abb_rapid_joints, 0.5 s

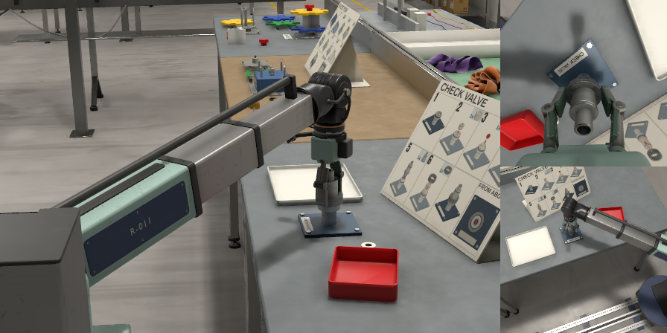R joints 41 99 161 161 0 -99 82, 630 -511 71, 0 0 -100, 83 -55 0, 57. Torso joints 590. Base. Camera -1020 -263 673, 95 -5 -31, -6 -100 -2
MoveAbsJ [41.3,98.8,161.0,161.0,-0.2,-98.7,82.2], vmax, fine, tool0;
g_MoveTo 57.4;
Set_torso [589.6];
Set_base [0.0,0.0,0.0];

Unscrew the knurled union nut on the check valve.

MoveAbsJ [41.4,98.8,160.6,160.6,0.0,-98.6,12.1], vmax, fine, tool0;
g_MoveTo 47.7;
